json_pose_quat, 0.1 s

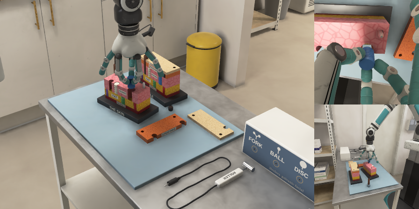R 485 -262 147, 0 0 -100, -87 -50 0, 20, tips 0 -17 146, 89 -29 145, 11 15 146, -10 15 147, -92 -30 144. Base. Camera -431 -963 793, 70 46 -54, 55 -84 0
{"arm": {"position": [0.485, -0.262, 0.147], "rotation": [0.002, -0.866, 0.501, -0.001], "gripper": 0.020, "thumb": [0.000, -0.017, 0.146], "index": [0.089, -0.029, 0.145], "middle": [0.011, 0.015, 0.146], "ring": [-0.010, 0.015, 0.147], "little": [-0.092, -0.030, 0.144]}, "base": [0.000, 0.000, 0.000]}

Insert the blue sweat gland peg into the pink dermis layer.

{"arm": {"position": [0.485, -0.262, 0.146], "rotation": [0.003, -0.866, 0.500, -0.001], "gripper": 0.004, "thumb": [0.000, -0.010, 0.142], "middle": [0.007, 0.010, 0.143], "ring": [-0.006, 0.008, 0.143], "little": [-0.089, -0.029, 0.145]}}
